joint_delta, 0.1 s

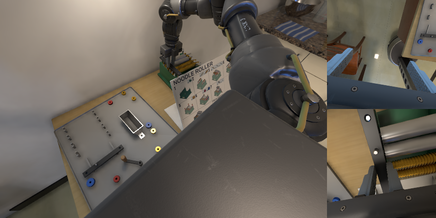R joints 101 48 -122 67 -70 16 118, 567 -521 154, -1 0 -100, -15 -99 0, 22. L joints 151 50 -135 118 -80 33 136, 420 400 396, 0 0 -100, -17 -98 0, 110. Torso joints 807. Base. Head -42 56. Camera 103 -48 671, 42 -37 -83, -67 -74 0

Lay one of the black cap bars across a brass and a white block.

R494500501498505498500479 L500501500501500500500500 B500500500
